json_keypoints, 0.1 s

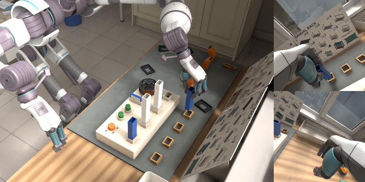R 642 -623 235, -1 0 -100, 97 -26 0, 45, tips 22 26 153, 30 90 155, 6 91 155. L 907 -64 164, 0 0 -100, -100 0 0, 17, tips 21 -38 153, 33 -75 154, 8 -75 154. Base. Camera 1240 -1025 1077, -40 62 -68, 83 55 1
{"right": {"points": [642.3, -622.9, 355.0, 610.5, -615.0, 235.1, 672.9, -631.5, 234.9], "thumb": [21.6, 25.5, 152.8], "index": [29.6, 90.4, 154.5], "middle": [6.1, 90.5, 154.8]}, "left": {"points": [907.2, -64.1, 284.3, 888.8, -64.4, 164.3, 925.5, -64.6, 164.3], "thumb": [21.0, -37.9, 152.6], "index": [33.1, -74.6, 154.4], "middle": [8.3, -75.4, 153.7]}, "base": [0.0, 0.0, 0.000]}

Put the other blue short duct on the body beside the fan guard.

{"right": {"points": [641.8, -623.0, 355.4, 610.1, -615.1, 235.6, 672.5, -631.6, 235.3], "thumb": [21.4, 25.7, 152.9], "index": [29.7, 90.2, 154.5]}, "left": {"points": [879.1, -65.2, 321.3, 867.9, -65.4, 201.3, 889.8, -65.5, 201.3], "thumb": [23.4, -57.5, 146.3], "index": [31.5, -63.9, 150.6], "middle": [7.8, -66.7, 150.0]}, "base": [0.0, 0.2, 0.000]}
